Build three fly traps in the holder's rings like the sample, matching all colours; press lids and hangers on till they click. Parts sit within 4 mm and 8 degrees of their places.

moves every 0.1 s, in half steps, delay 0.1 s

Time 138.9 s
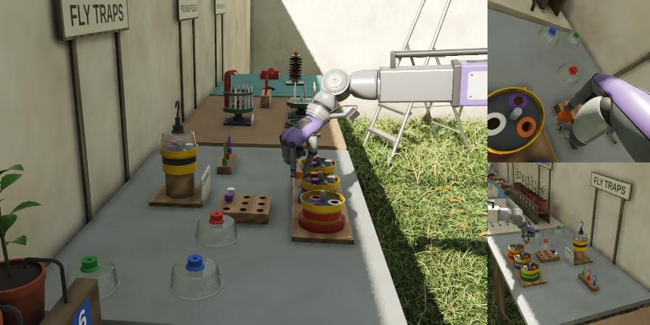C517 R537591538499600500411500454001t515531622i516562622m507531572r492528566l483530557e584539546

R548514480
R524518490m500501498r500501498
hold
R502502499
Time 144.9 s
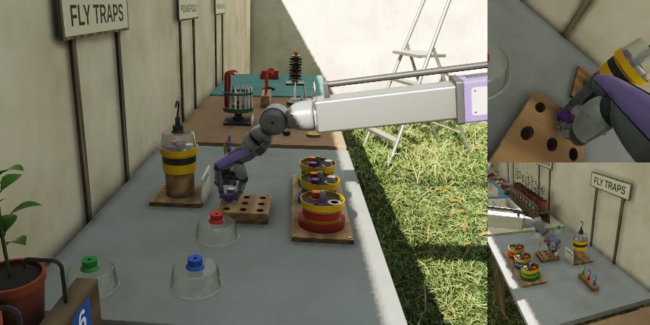C517 R490610552500600500402500522005t515531622i515566623m507537587r491532578l481532570e543556544

Rt501511495i502486497m500498496r500499496l502499496
R503486501t501511496m500498496r500499496
R503464501t501512496m500498496r500499496l502500496
R510444497500502500500i502487497m500498496r500499496l502500496
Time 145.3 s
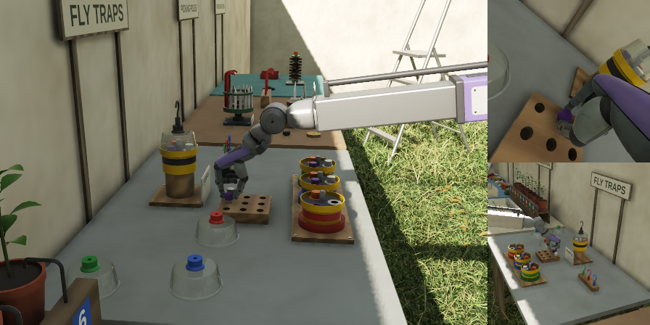C517 R490608552500600500402499522002t515532621i516564622m507534582r492531574l483531566e543554544

R522430489500506500500t502513496m500499496r500499496
R548430472500514500500m500499496r500499496l501499496
R578440456500522500500m500499496r500499496l500499496
R603454441499528498500m500499496r500499496
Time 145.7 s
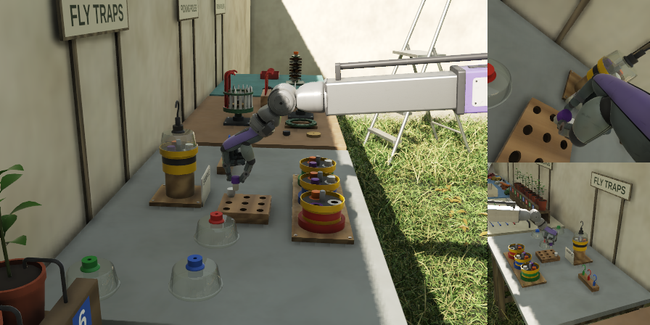C517 R499595547499600501405499531001t515532621i516563622m507533577r492529570l484531561e552543537

R616464435499532498500m500499496r500499496l500500497
R621474431499534498500m500499496r500500496
R621484431499536498500
R616494435499534498500m500500497r500500496
